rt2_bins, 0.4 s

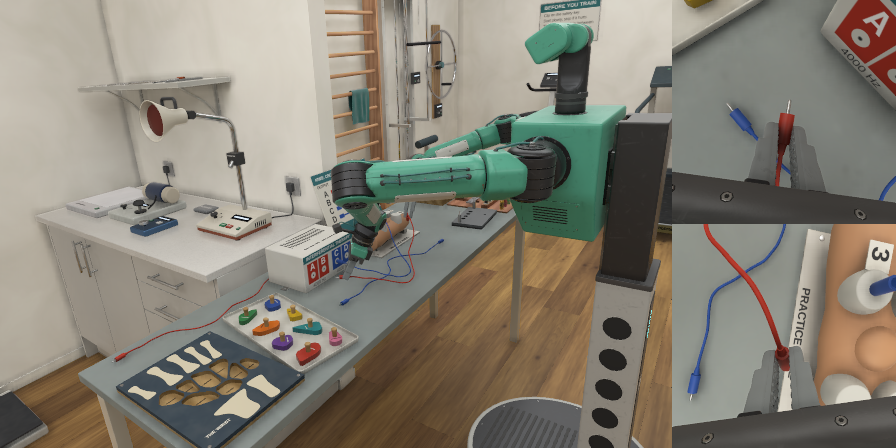R 664 -211 125, 5 33 -94, 93 32 16, 11. L 619 266 79, 36 26 -90, 59 -81 0, 12. Base. Camera -245 1338 747, 60 -72 -34, -79 -61 -8

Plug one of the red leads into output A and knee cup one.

0 170 153 147 177 150 109 255 154 133 130 128 128 78 254 128 128 128
